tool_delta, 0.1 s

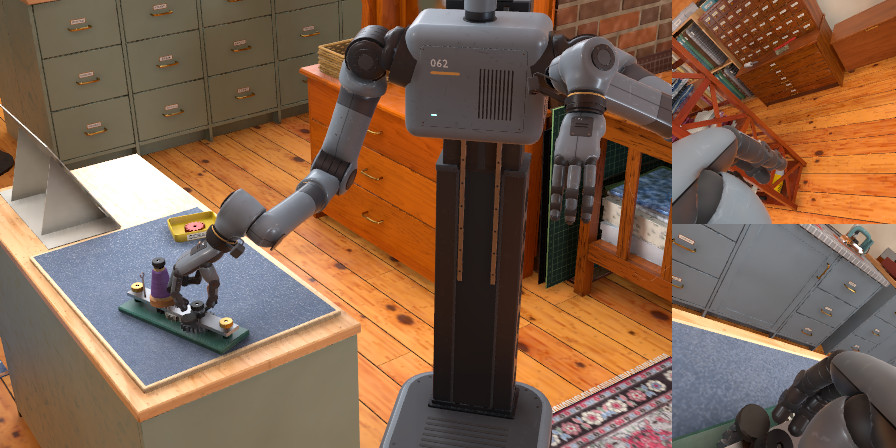R -316 1010 1651, 0 100 0, -100 0 -3, 36, tips 16 21 124, 26 73 125, 6 73 125, -13 40 67. L 351 664 1377, 1 100 0, 28 0 96, 96, tips 17 13 122, 29 -106 123, 6 -107 125, -18 -107 121. Base. Camera 1094, -1 45 89, 100 3 0

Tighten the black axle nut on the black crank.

R500500482500500500511t500494500i501505500m500506500r500501500 L500500500 B500500500
